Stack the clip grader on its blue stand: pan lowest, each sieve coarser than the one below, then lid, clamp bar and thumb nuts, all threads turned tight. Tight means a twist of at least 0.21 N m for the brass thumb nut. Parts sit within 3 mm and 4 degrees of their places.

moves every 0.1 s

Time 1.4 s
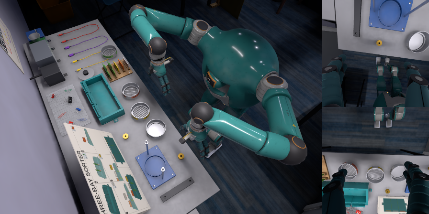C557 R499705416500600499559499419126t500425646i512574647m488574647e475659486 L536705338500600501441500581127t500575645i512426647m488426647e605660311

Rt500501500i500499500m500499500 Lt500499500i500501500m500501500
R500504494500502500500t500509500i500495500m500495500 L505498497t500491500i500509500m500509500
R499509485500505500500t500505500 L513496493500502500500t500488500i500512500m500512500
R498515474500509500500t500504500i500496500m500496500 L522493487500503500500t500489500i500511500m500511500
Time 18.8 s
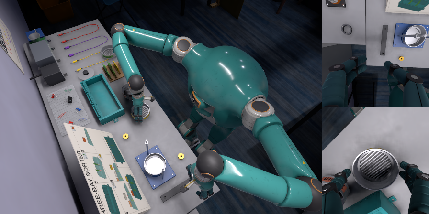C557 R475744400500600500493500400112t500434645i512563647m488564646e452674470 L535698294500600500450500586040t500529646i512472647m488472647e606659278

R500502500
hold
Rt500507500i500495500m500495500
hold
Ri500495500m500495500
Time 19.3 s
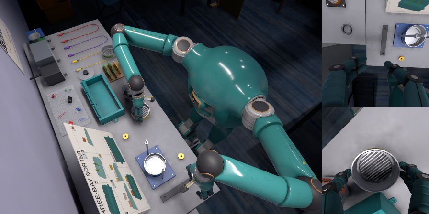C557 R475745400500600500493500400104t500439645i512560647m488560646e452674470 L535698294500600500450500586040t500529646i512472647m488472647e606659278

Ri500495500m500495500
Ri500495500m500494500
Rt500502500i500495500m500494500
Rt500501500i500499500m500494500
Rt500504501i500497501m500497501
Rt500510502i500493501m500494501
Rt500515502i500489501m500490501
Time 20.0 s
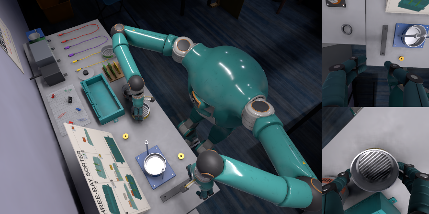C557 R475745400500600500493500400096t500441645i512555647m488554647e452674470 L535698294500600500450500586040t500529646i512472647m488472647e606659278

R500494500
R500483499t500515500i500488500m500488500
R500476499
R500476500e504486503
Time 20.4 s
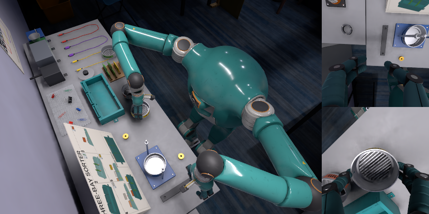C557 R475739400500600500493500400094t500443646i512554647m488554647e453671471 L535698294500600500450500586040t500529646i512472647m488472647e606659278

R500482500t500515501
R500492500
hold
hold
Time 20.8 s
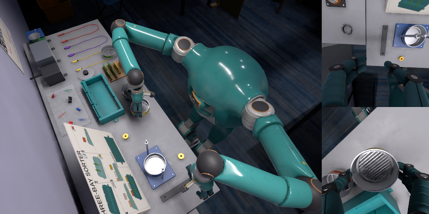C557 R475734400500600500493500400094t500442645i512554647m488554646e453669471 L535698294500600500450500586040t500529646i512472647m488472647e606659278

R501486497
R502473492500501500500
R505466479500502500500
R509465466500503500500
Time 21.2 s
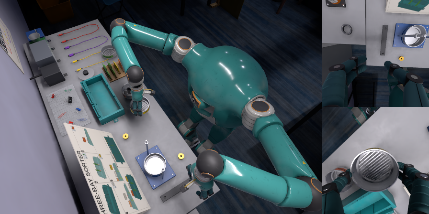C557 R476725396500600500492500400094t500442645i512554647m488554646e453666467 L535698294500600500450500586040t500529646i512472647m488472647e606659278

R512466458501504500500
R512468456501504500500e500484449
R512470455500504500500
R512470455499504500500
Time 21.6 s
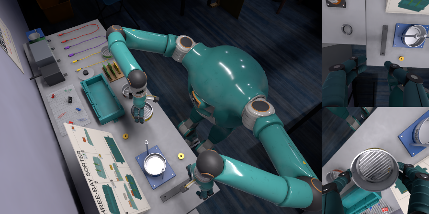C557 R481711377500600501486501401094t500442645i512554647m488554646e453659446 L535698294500600500450500586040t500529646i512472647m488472647e606658279

R513471455499504500500
R513470455500504501500
R513474453500504501500
R513479451499504500500e521488454
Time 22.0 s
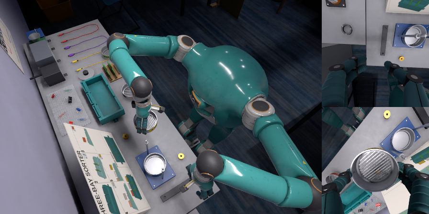C557 R487699358500600501480501402094t500442645i512554647m488554646e459654425 L535698294500600500450500586040t500529646i512472647m488472647e606658279

R514486449499504500500e525489454
R514491448499505500500e528492454
R515496447499505501500
R514503450499504501500
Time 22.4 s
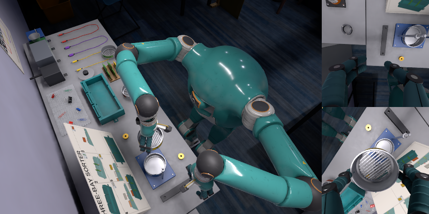C557 R493694335500600501473501404094t500442645i512554647m488554646e471651405 L535698294500600500449500586040t500529646i512472647m488472647e606658278

R510519465499503500500
R504534481
R500543493
R500545499e492519500
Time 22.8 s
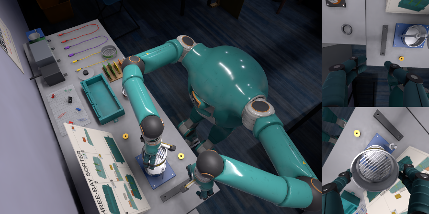C557 R496707325501600500471500404094t500442645i512554647m488554646e475658396 L535698294500600500450500586040t500529646i512472647m488472647e606658278

R500545501
R500544501
R500539500500500500500
R500532500
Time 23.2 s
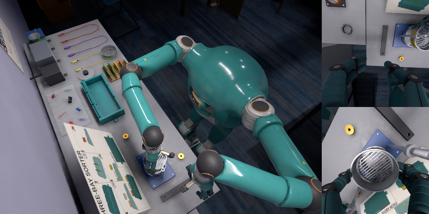C557 R496726325500600500471500404094t500442645i512554647m488554646e472667396 L535698294500600500450500586040t500529646i512472647m488472647e606658278

R500522500
R500514500
R500510500
R500508500
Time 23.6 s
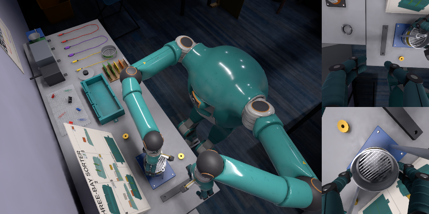C557 R496733325500600500471500404094t500442645i512554647m488554646e472671396 L535698294500600500450500586040t500529646i512472647m488472647e606658278

R500505500
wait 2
Rt500511501i500491501m500491501
R500501500t500504500i500497500m500497500
Rt500499500i500501500m500501500
Rt500498500i500502500m500502500
Rt500497500i500503500m500503500
